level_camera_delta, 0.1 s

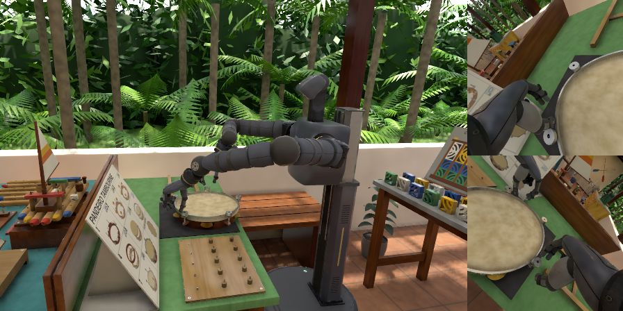R -95 490 1344, 0 100 0, -89 0 -45, 38, tips 15 20 124, 24 73 126, 6 73 126, -10 41 66, -22 39 59. L -206 513 1099, -5 100 2, 94 5 -33, 32, tips 16 -24 124, 23 -71 125, 6 -71 125, -10 -40 66, -21 -39 60. Base. Camera 581, 1 26 97, 100 -4 0

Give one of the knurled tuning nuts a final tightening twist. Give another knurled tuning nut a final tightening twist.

R499501499499499500495t500504499i500497500m500497499r500500499l500500500 L500497501500500500502t502502501i500500500m500500499r500500500l500500499
